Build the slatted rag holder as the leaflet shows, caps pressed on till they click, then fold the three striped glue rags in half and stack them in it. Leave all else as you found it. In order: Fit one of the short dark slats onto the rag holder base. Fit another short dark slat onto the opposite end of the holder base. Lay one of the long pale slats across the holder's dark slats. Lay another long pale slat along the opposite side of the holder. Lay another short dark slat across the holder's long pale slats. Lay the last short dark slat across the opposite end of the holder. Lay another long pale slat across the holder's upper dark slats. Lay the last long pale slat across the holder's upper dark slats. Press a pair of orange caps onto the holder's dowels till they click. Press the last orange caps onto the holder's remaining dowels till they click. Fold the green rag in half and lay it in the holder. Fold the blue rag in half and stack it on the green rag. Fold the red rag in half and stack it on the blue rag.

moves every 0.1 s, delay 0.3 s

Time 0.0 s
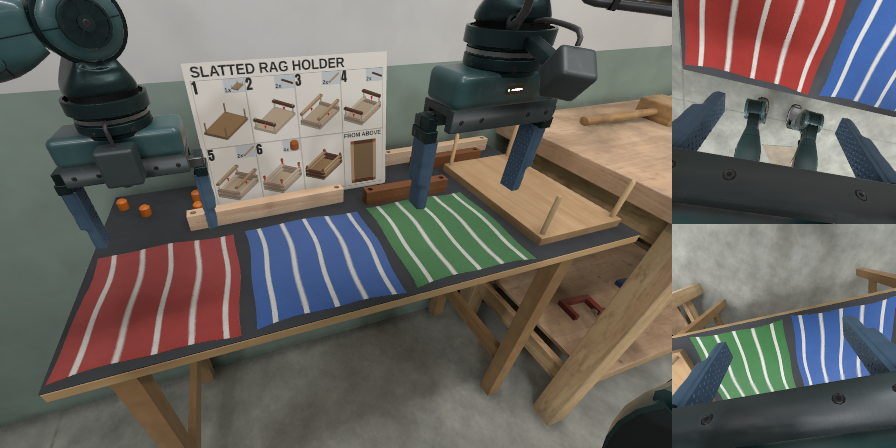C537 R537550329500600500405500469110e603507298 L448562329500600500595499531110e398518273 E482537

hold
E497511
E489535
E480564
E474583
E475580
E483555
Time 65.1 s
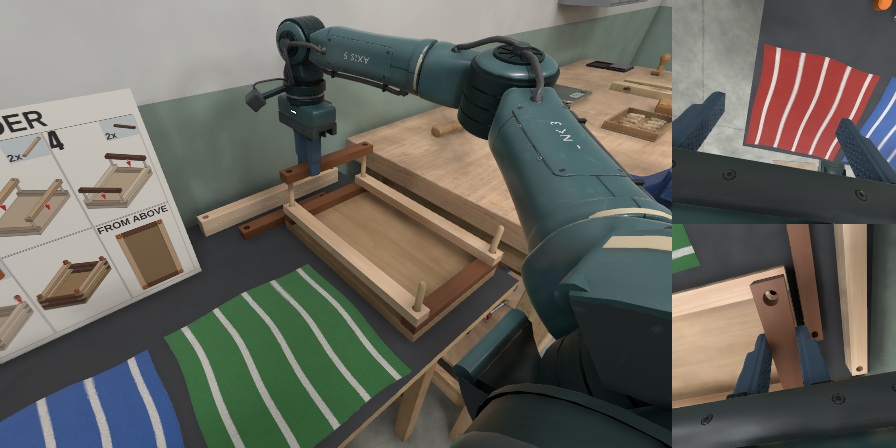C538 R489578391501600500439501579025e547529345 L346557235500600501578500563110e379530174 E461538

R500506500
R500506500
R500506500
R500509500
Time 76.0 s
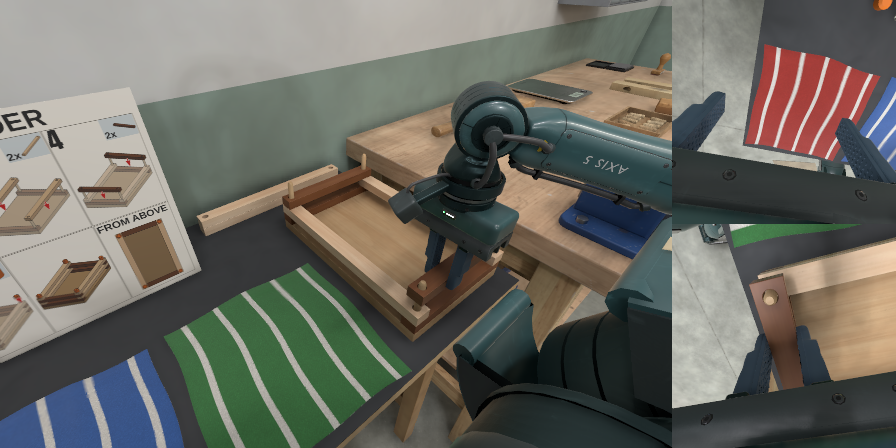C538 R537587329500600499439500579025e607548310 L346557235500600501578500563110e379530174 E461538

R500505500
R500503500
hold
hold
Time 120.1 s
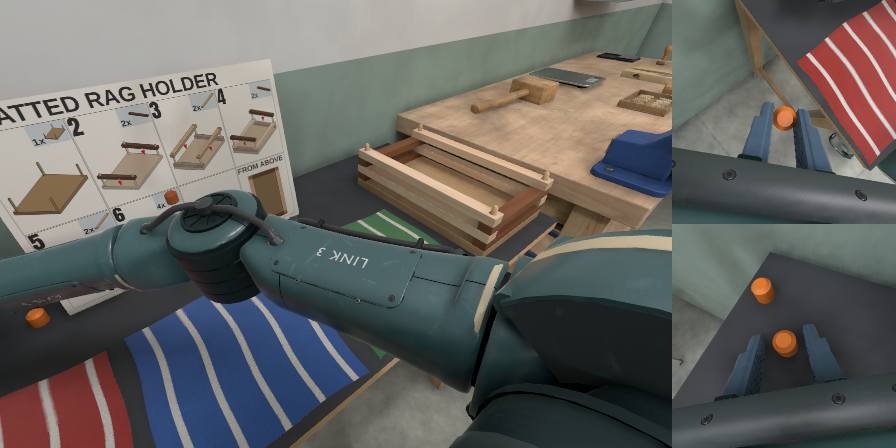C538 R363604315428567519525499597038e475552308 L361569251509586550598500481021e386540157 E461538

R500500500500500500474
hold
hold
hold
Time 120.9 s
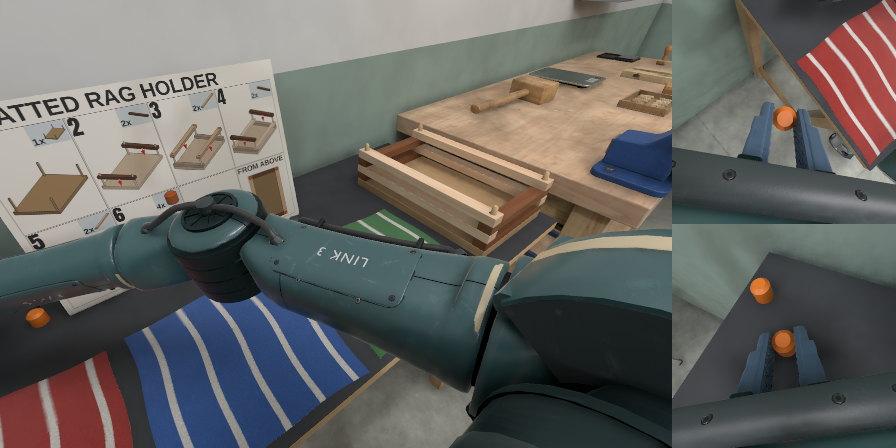C538 R363604316428567519525499597021e475552308 L361569251509586550598500481021e386540157 E461538

R502497499
R503493499
R505486499
R508480498
R513476498
R519475499 L501500501
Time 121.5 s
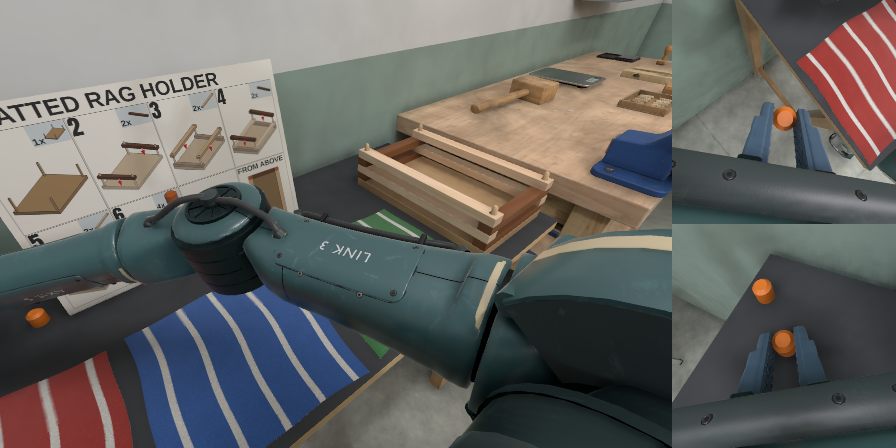C538 R364602315428567519525499597021e476551310 L361569251509586550598500481021e386540157 E461538

R529476500e524475528 L502499503
R538477501 L503499504
R543478501 L504499504
R544478501 L504499504
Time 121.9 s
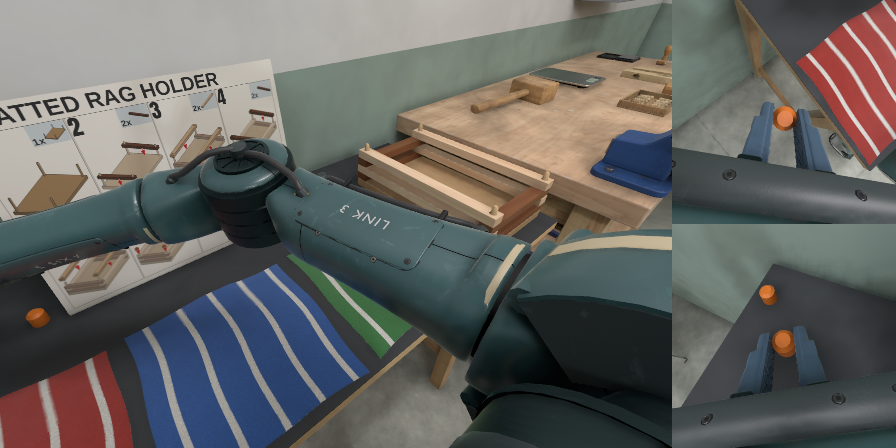C538 R371591314428567519525499597021e481544317 L361569251509586550598500481021e386540157 E461538

R544478503 L504499504
R545479504 L505499505
R546481508e540484519 L507499507
R545484513500501499500e541484516 L509499509
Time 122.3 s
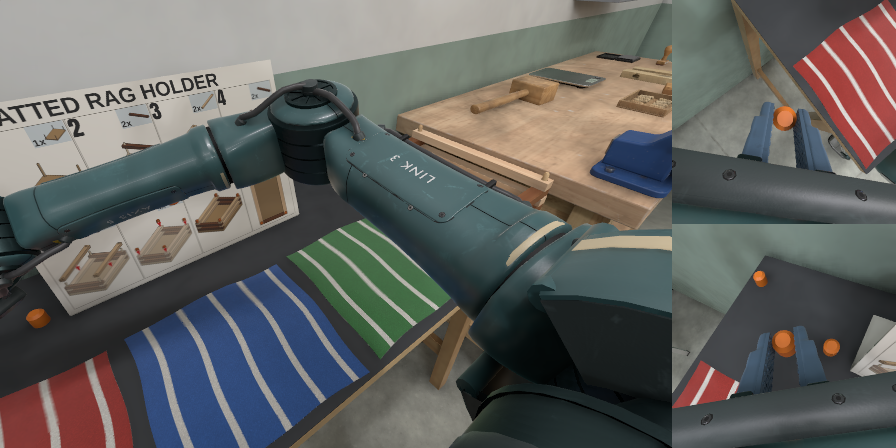C538 R390581315428566519525499597021e495534331 L362569253509586550598500481021e385540158 E461538

R544488519499503499500e542490514 L512499511
R543490523499503499500e545495513 L514499513
R542493528500503499500e546496510 L516499514
R541496531500504499500e546497507 L518499515
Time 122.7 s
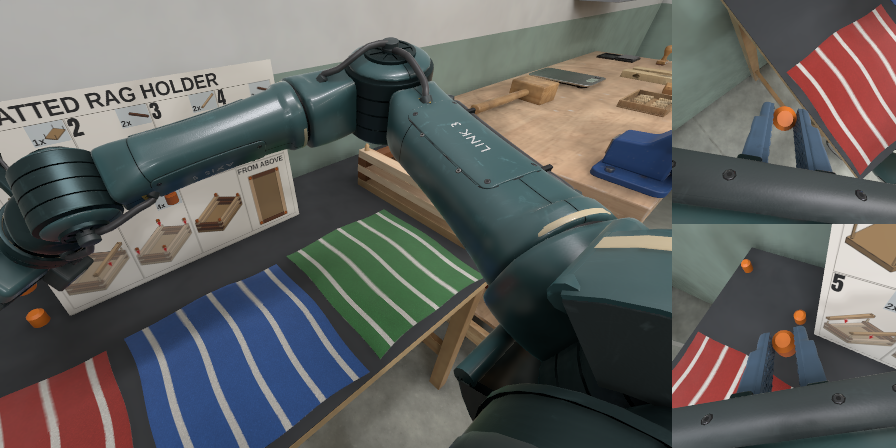C538 R410573319428566520526499597021e513527339 L366568256509586550598500481021e384540160 E461538

R540498532500504500500 L518499516
R540497533500504500500 L518499516
R540497532500504499500 L518499516
R540496532500504499500e545502495 L518499516
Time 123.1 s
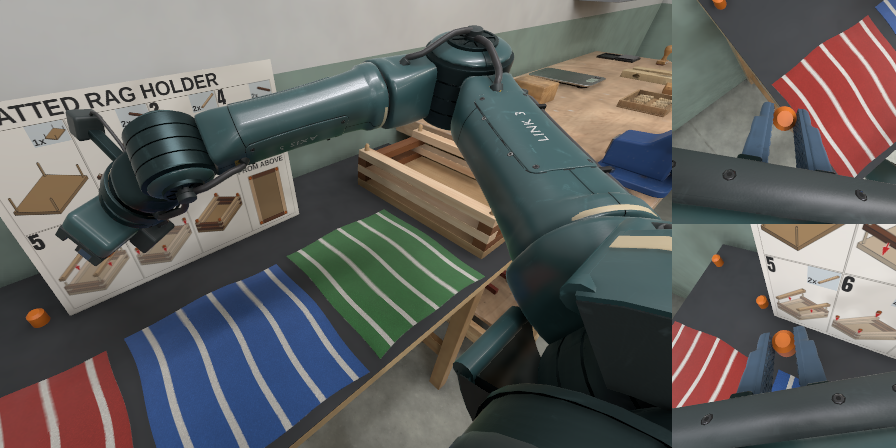C538 R428570331429567524531500595021e534525344 L373568263509586550598500481021e382539163 E461538

R539497531500504500500e543502492 L518499516
R540497532500504500500 L519499516
R540497532500504500500 L519499516
R539496531500504500500 L517499516
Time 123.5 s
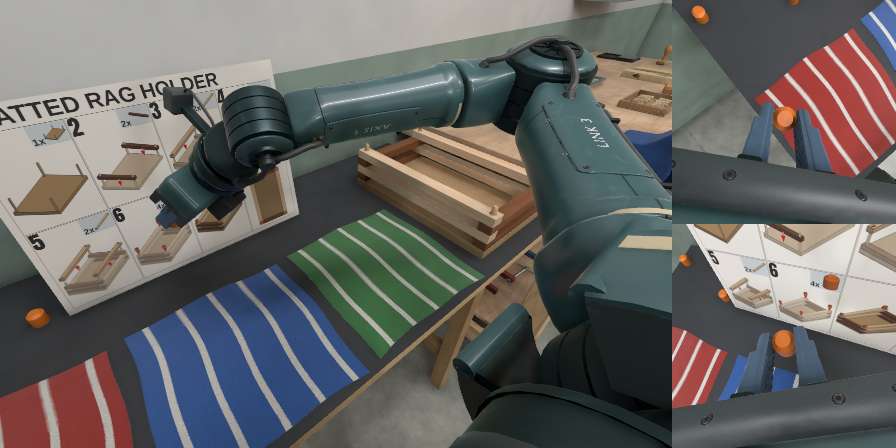C538 R446568345431567528537500593021e555527344 L381567270509586550598500481021e380539169 E461538

R539496531500504499500 L518500516
R539496532500504499500 L518499515
R540497532500504500500 L518499516e497493518
R538497531500504500500e525507484 L518499516501500500500
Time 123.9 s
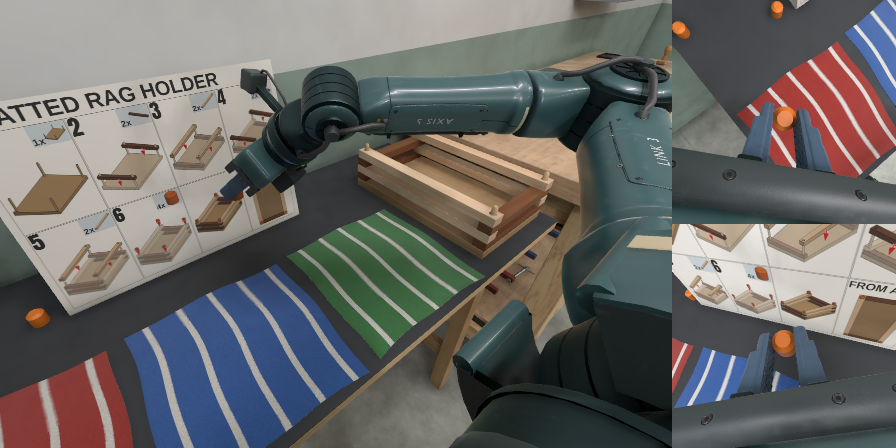C538 R464567359433567532543500590021e574531338 L390567277509586550598500481021e377538176 E461538

R535496529500504500500 L516499514
R532497525500504500500 L514499512
R525499520500503500500 L512500510
R520498516500502500500 L509499508
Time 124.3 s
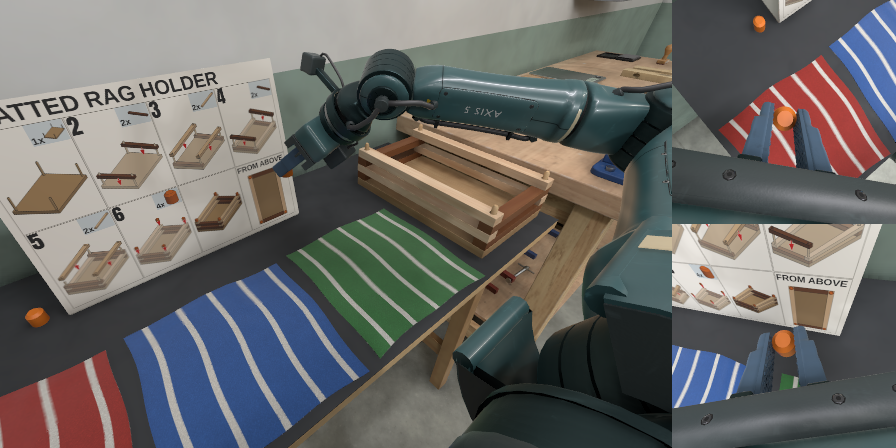C538 R482565372435567535548500588021e587536331 L398566284509586550598500481021e376535184 E461538

R513499510 L505499505
R508499506501501499500 L503499503
R503500503 L502500502
R500500501500501500500
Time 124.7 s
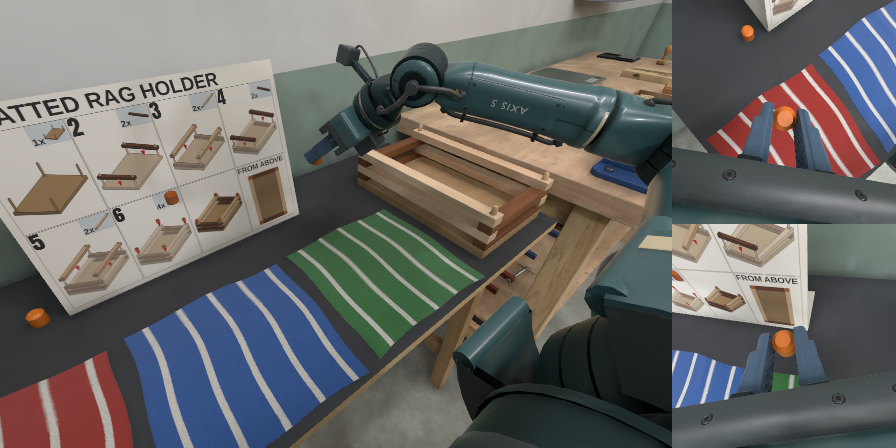C538 R492565380436567538551500586021e593538327 L402566288509586550598500481021e375534190 E461538

R500500500
hold
hold
B500498500
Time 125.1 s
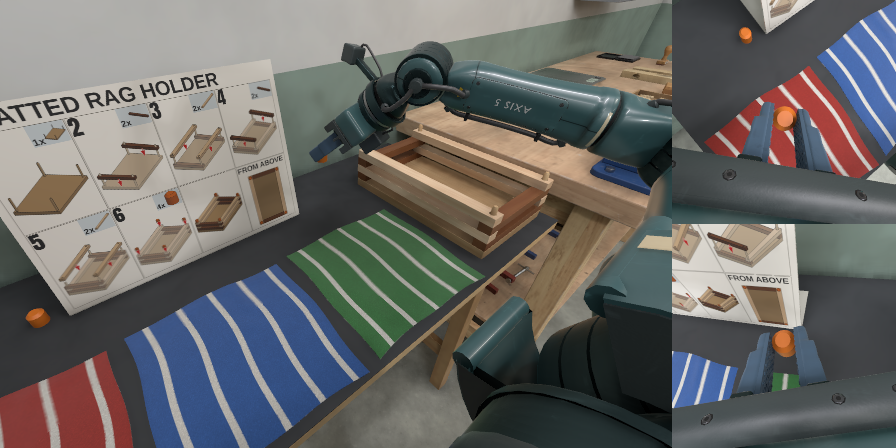C538 R494565382437568539552500585021e593539326 L403566289509586550598500481021e375534191 E461538

B501494500
B501491500
B501487500
B501484500
B502481500
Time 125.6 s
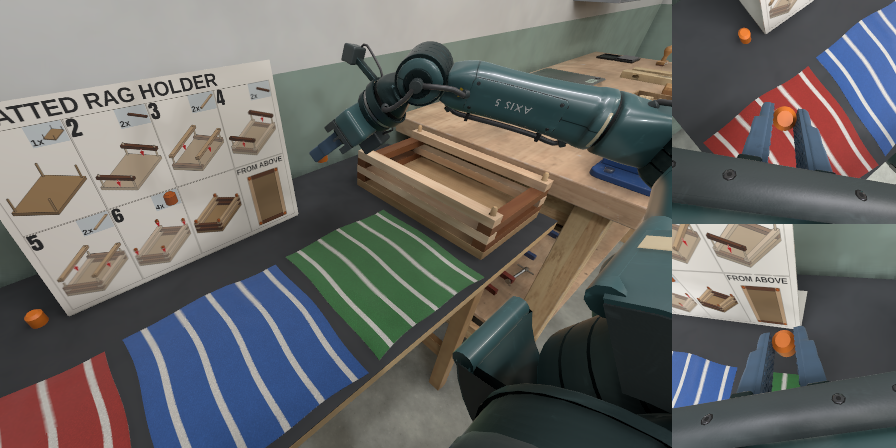C538 R494565382437568539552500585021e594539326 L403566289510586551598500481021e375534191 E461538

B503478500
B503474500
B503472500
B503470499
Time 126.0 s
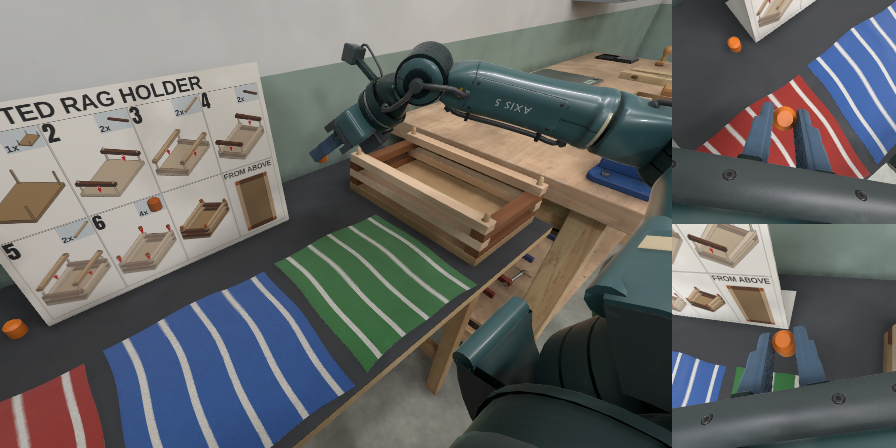C538 R494565382437568539552500585021e593539326 L403566289510586551598500481021e375534191 E461538

B503468499
L500500500 B503466500
B504464500
B504463500
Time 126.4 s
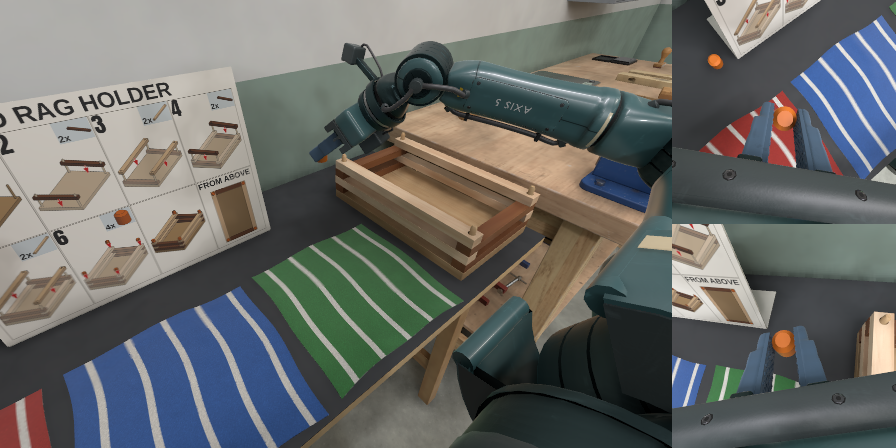C538 R494565382437568539552500585021e594539326 L403566289510586550598500481021e375534191 E461538

B504463500
B504463500
B504462500
B504463500
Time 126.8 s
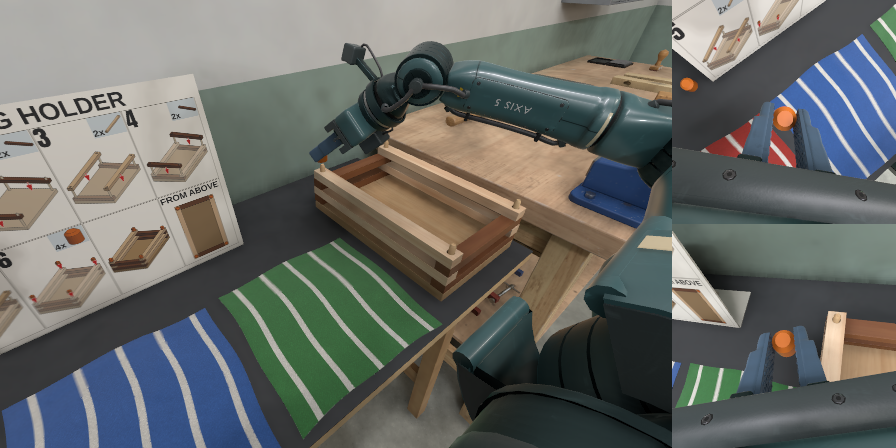C538 R494565382437568539552500585021e593539326 L403566289510586550598500481021e375534191 E461538

B503464500
B503465499
B503467499
B504468500
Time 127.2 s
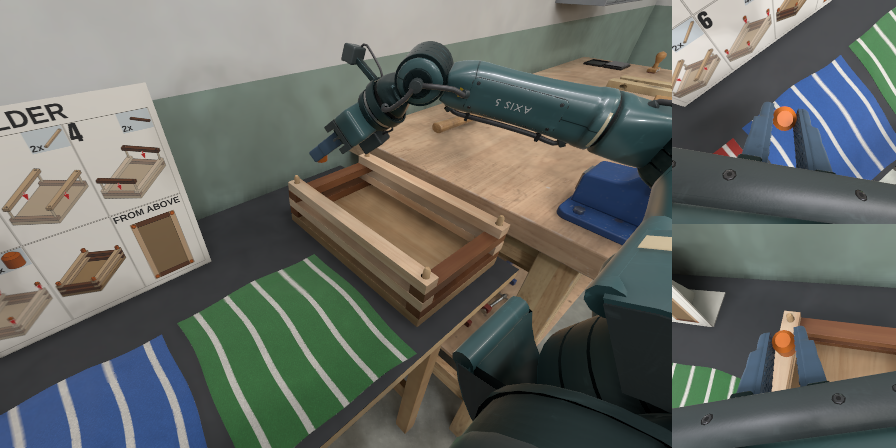C538 R494565382437568539552500585021e595539328 L403566289509586550598500481021e377534192 E461538

B503470500
B503473500
B503476500
B502479500
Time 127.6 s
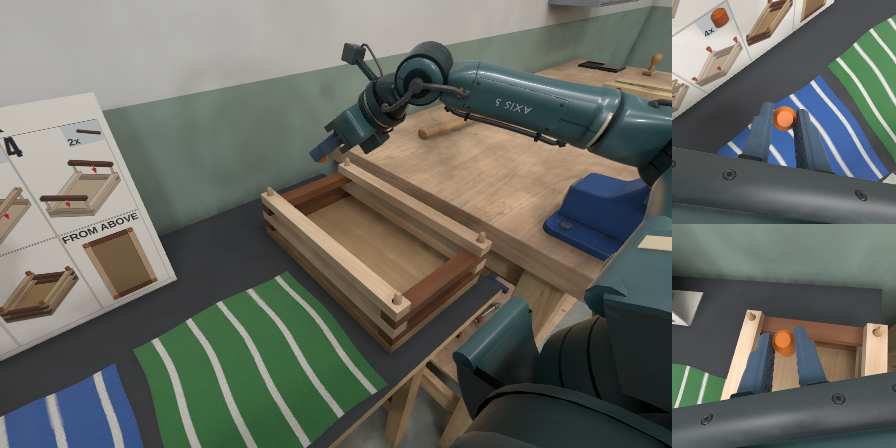C538 R494565382437568539552500585021e593539326 L403566289509586550598500481021e375534191 E461538

B502482500
B501486500
B501489500
B501492500
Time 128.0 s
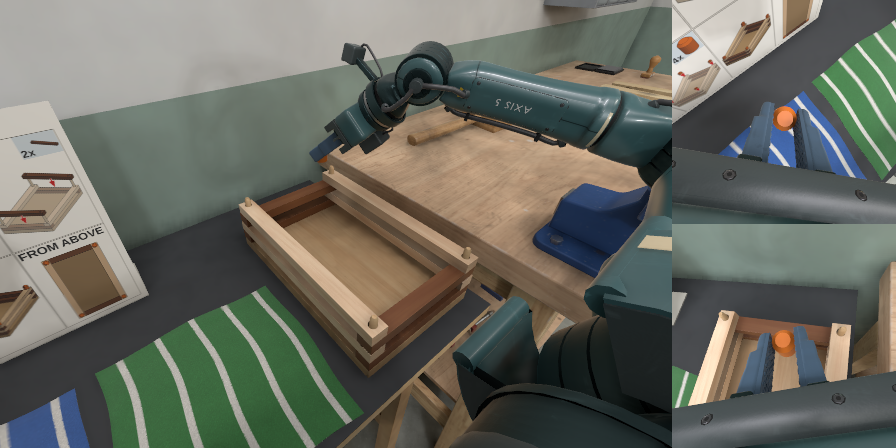C538 R494565382437568539552500585021e594539326 L403566289509586550598500481021e375534191 E461538

hold
hold
hold
hold
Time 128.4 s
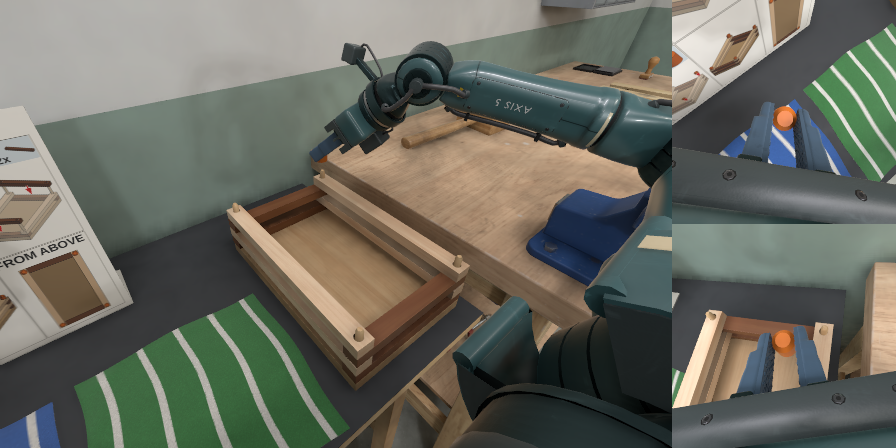C538 R494565382437568539552500585021e593539326 L403566289509586550598500481021e375534191 E461538

hold
hold
hold
R500501503
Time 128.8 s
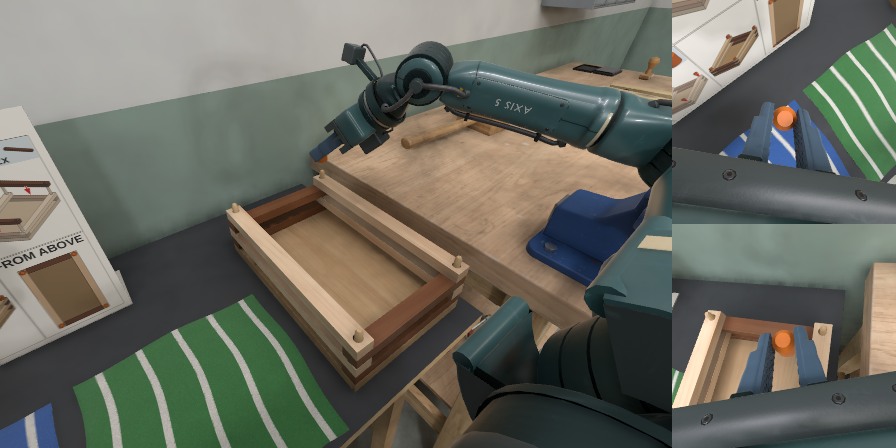C538 R494565382437568539552500585021e594539326 L403566289510586550598500481021e375534191 E461538

R500503507
R500506513
R500508519
R500510525
R500513526
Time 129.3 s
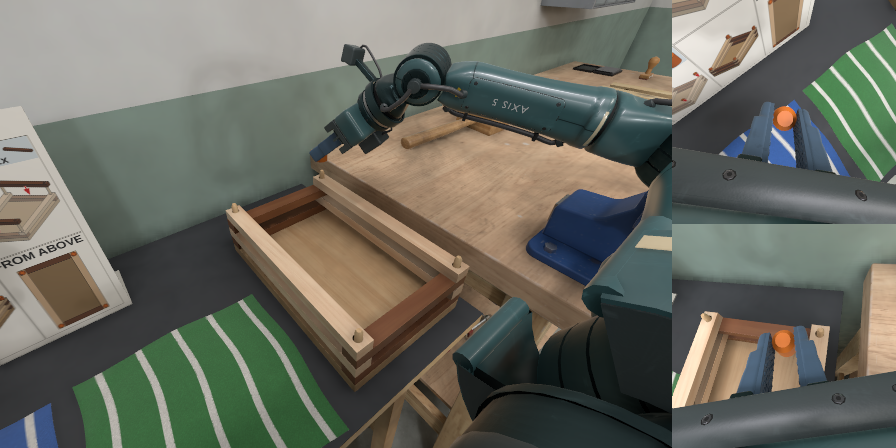C538 R494566384437568539552500585021e593538327 L403566289509586550598500481021e375534191 E461538

R500516520501500501500
R500517512
R501513505500500500500
R501509501
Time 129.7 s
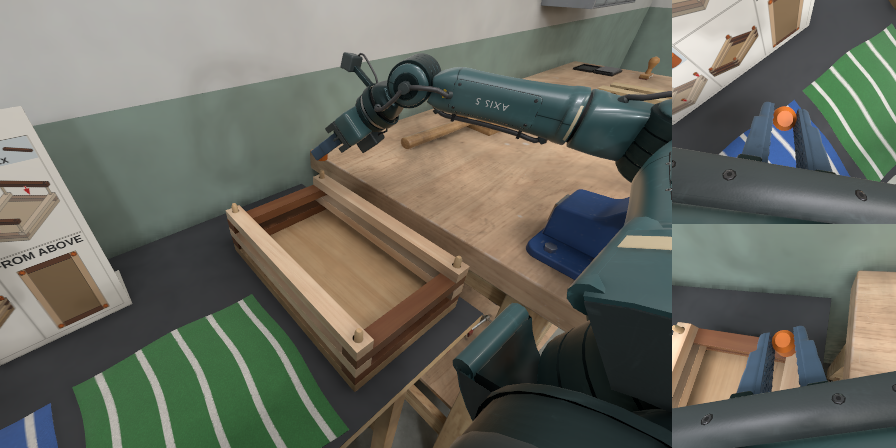C538 R494571394437568538552500586021e589538330 L403566289509586550598500481021e375534191 E461538

hold
R500501500
hold
hold
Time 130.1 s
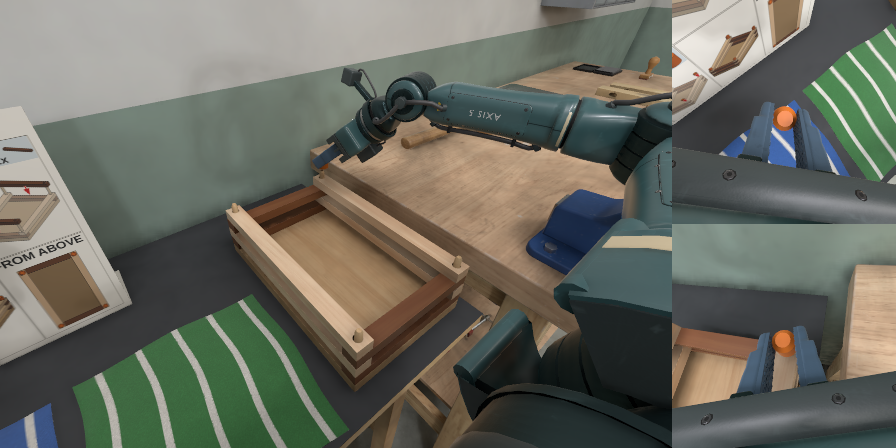C538 R494576396437567538552500586021e588539330 L403566289509586550598500481021e375534191 E461538

R499501500
R498503499
R499504499
R499504500
R500505500
R500505500
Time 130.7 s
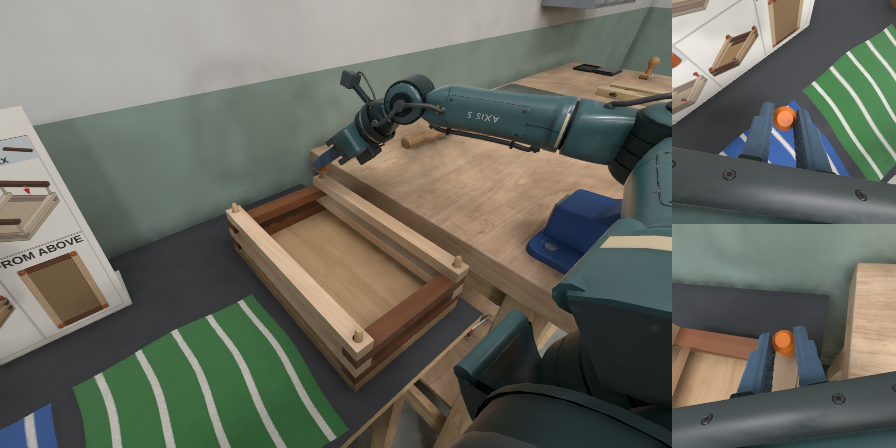C538 R494577396437567538552500586021e588539331 L403566289509586550598500481021e375534191 E461538

R500505500
R500505500
R500505500
R500505500
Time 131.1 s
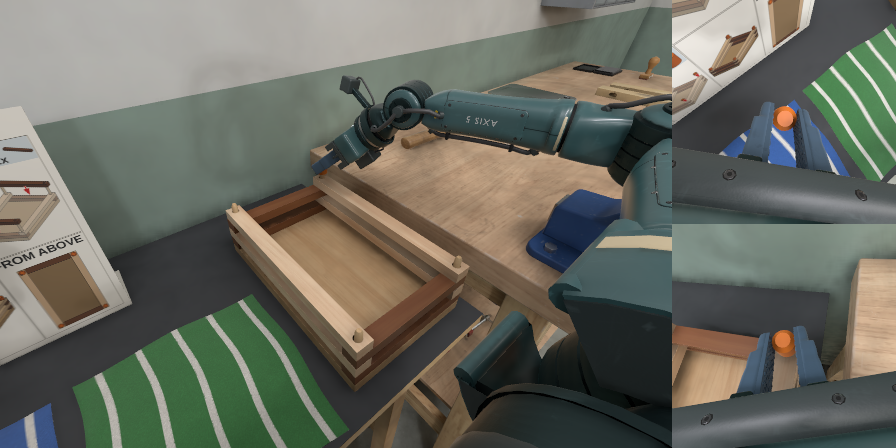C538 R493579396437567538552500586021e588539331 L403566289509586550598500481021e375534191 E461538

R500504500
R500503500
hold
R501504500
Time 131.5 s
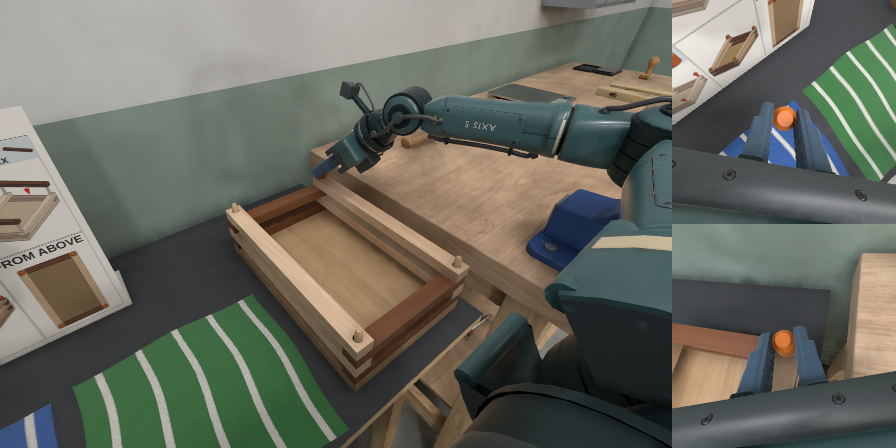C538 R493581396437567538552500586021e588540331 L403566289509586550598500481021e375534191 E461538

hold
hold
R500505500
R500507500
R500508500
R501509500
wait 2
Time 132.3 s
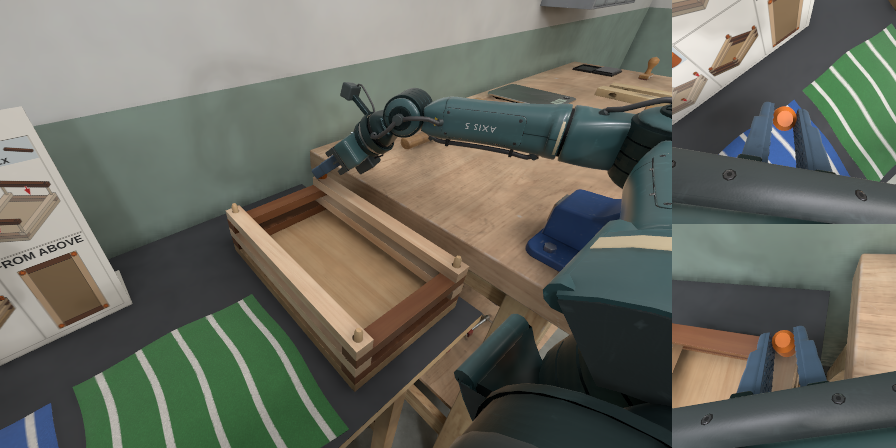C538 R493581396436566539552499586021e588540331 L403566289509586551598500481021e375534191 E461538

R500506500
R500503500
R500500500
R500498500
R500497500
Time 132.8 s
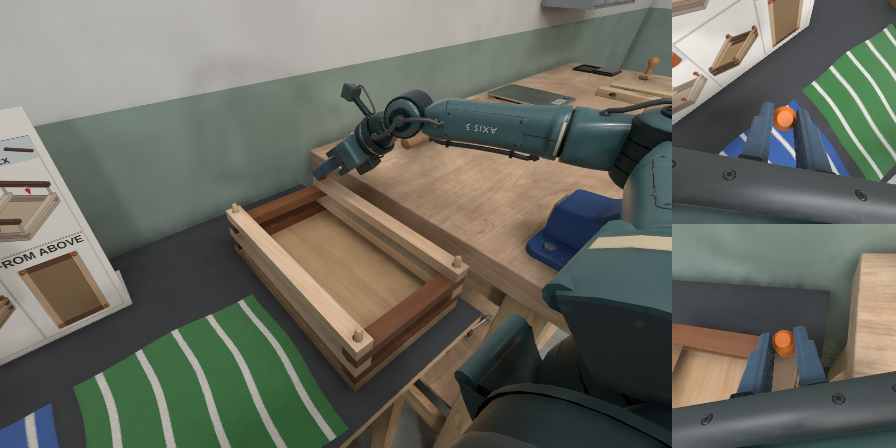C538 R494581396436566539552500586021e588540331 L403566289509586551598500481021e375534191 E461538

hold
hold
R500498500
R500500500501500500517
